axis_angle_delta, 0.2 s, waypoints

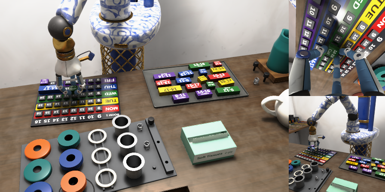R 516 -112 53, -1 -2 -100, 99 16 -1, 27, tips 0 -35 147, 14 7 147, -12 6 147. Base. Camera 1272 171 706, -75 -2 -66, -4 100 1

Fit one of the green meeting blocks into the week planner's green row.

position: -0.1 0.1 -0.6; rotation: 0.00 0.00 1.00 1.5; gripper: 1.2; thumb: 0.0 0.7 -0.2; index: 0.1 -0.3 0.0; middle: 0.0 -0.3 -0.1
base: 0.0 0.0 0.0
